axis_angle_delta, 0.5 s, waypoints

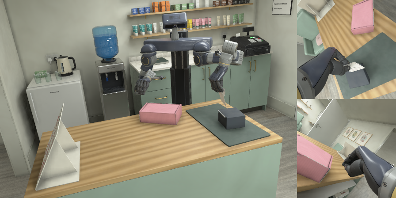R 435 -143 994, 71 1 -70, 70 1 71, 0, tips 12 45 119, 20 46 124, 3 48 124, -13 51 122, -28 53 109. L 554 369 1078, -18 24 -95, -55 78 30, 0, tips 14 -40 125, 21 -49 125, 4 -53 124, -13 -47 122, -28 -49 109. Base. Camera 1919 463 1555, -87 -34 -35, -33 94 -8

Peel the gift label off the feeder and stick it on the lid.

right position: 0.0 0.0 0.0; gripper: 0.1; thumb: 0.1 -0.8 0.4; index: 0.3 0.6 0.3; middle: 0.0 0.3 0.2; ring: 0.0 0.0 0.0; little: 0.0 0.0 0.0
left position: -0.7 -12.0 0.1; rotation: 0.08 0.12 0.99 17.5; thumb: 0.2 -1.9 -0.8; index: -0.1 0.8 -0.3; middle: 0.0 0.4 -0.2; ring: 0.0 0.0 0.0; little: 0.0 0.0 0.0
base: 0.0 0.0 0.0
